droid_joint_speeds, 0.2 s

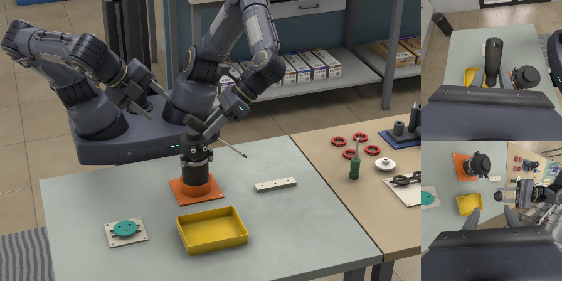R joints 13 37 48 60 -6 85 23, 524 -56 356, -5 66 -75, -6 74 67, 55. L joints -4 30 0 79 29 71 75, 524 70 261, 0 -73 -68, -99 11 -12, 31. Torso joints 530. Base. Camera 1968 -352 1146, -82 24 -52, 30 95 -2

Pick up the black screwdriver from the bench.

[0.00, 0.01, 0.00, -0.01, 0.00, 0.00, 0.00, 0.50, -0.16, -0.14, 0.06, 0.30, 0.36, -0.41, 0.49, 0.84, 0.000, 0.000, 0.000, 0.00]
